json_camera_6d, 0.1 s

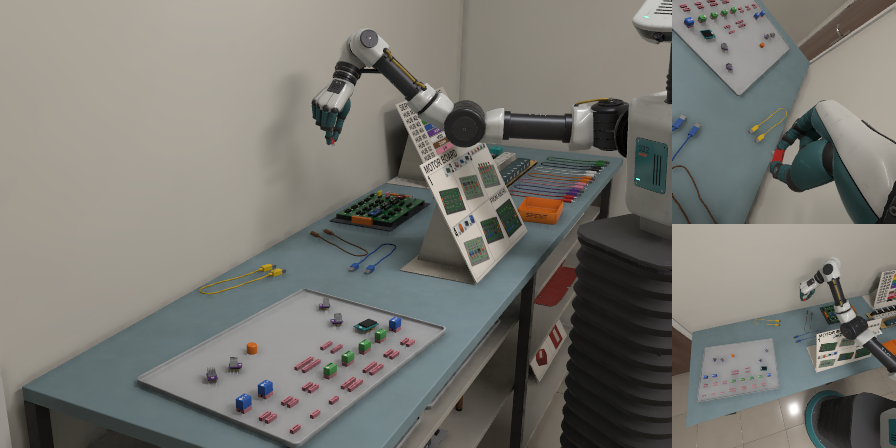R -9 -206 1950, -13 91 40, -46 30 -84, 6, tips 14 31 124, 16 60 125, 7 45 63, -10 43 56, -22 41 51. Base. Camera 722, 0 -95 -31
{"arm": {"position": [-0.009, -0.206, 1.950], "rotation": [0.879, 0.290, -0.378, -0.459, 0.302, -0.835], "gripper": 0.006, "thumb": [0.014, 0.031, 0.124], "index": [0.016, 0.060, 0.125], "middle": [0.007, 0.045, 0.063], "ring": [-0.010, 0.043, 0.056], "little": [-0.022, 0.041, 0.051]}, "base": [0.000, 0.000, 0.000]}

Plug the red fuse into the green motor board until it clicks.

{"arm": {"position": [-0.009, -0.207, 1.951], "rotation": [0.879, 0.290, -0.378, -0.459, 0.302, -0.836], "gripper": 0.000, "thumb": [0.015, 0.043, 0.121], "index": [0.017, 0.049, 0.122], "middle": [0.006, 0.044, 0.063], "ring": [-0.010, 0.043, 0.056], "little": [-0.021, 0.041, 0.051]}, "base": [-0.030, -0.032, -0.025]}
